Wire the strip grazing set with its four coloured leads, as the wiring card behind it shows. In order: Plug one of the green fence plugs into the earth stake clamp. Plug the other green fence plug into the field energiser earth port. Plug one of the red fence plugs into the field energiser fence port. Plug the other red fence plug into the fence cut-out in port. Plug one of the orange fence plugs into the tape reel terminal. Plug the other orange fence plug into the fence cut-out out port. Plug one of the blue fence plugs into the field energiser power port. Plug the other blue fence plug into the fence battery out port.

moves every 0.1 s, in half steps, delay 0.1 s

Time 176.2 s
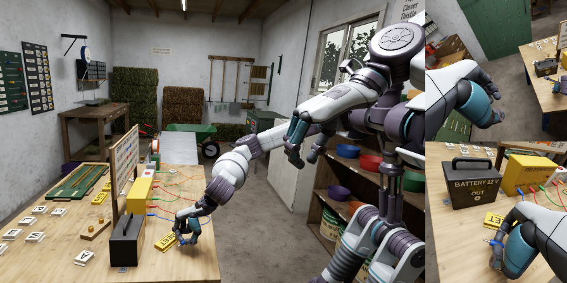C515 R482646437493596473427514567000t524544633i528568635m509556579e552581538 L550535371494598517594500534023t521464653i530420655m506420654e644520282

R492500499497538497500e497512465
R491500501495538496500e500514464
R491500501495540496500e500514464
R490498503495540496500e500512464
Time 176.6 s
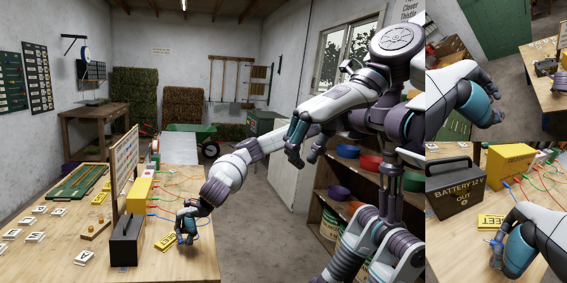C515 R479646437488595472452519585000t524544633i527568635m509556579e551585529 L550535371494598517594500534023t521464653i530420655m506420654e644520282

R491502501495538496500e502514465
R489500500494538498500e501512466
R487500500494538498500
R484500503496532499500
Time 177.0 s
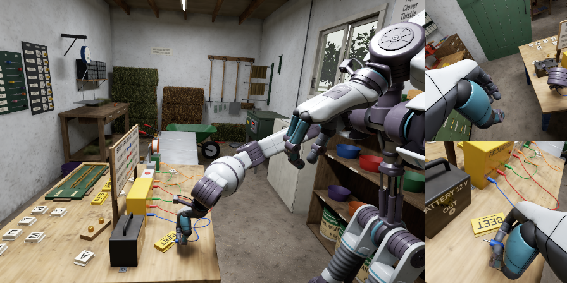C515 R477646437483594472475524594000t524544633i527568635m509556579e551587524 L550535371494598517594500534023t521464653i530420655m506420654e644520282

R480500503498522499500
R482498502499512502500
R489498500t504522487i505479486m500500499
Rt503518490i504483489m500501497
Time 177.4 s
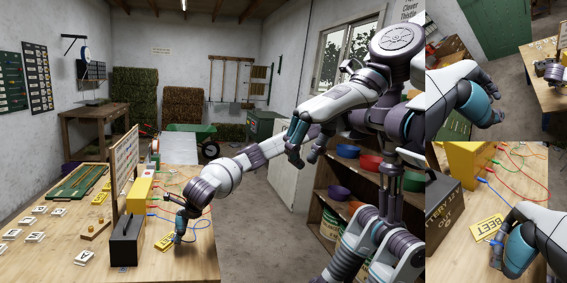C515 R473646438478594473491526596000t524544633i527568635m509556579e551588519 L550535371494598517594500534023t521464653i530420655m506420654e644520282

R500500500500500500500t503514493i503486492
Rt502511494i502489494m500500499
Rm500499501
R490502499
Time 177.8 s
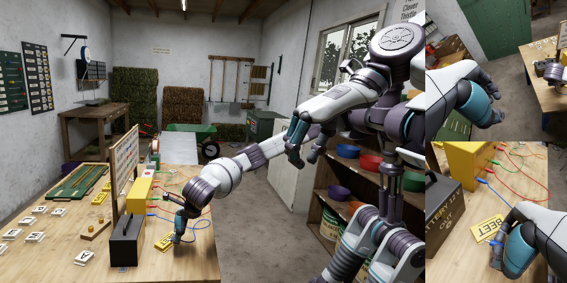C515 R473646438478594473492526596000t524543633i527568635m509557576e551588519 L550535371494598517594500534023t521464653i530420655m506420654e644520282

R469506498503500499500
R449508499505500498500
R439510500507500498500t502513494i502488493m500500501e480472455
R439510498507500498500t503516492i503486491e481472453
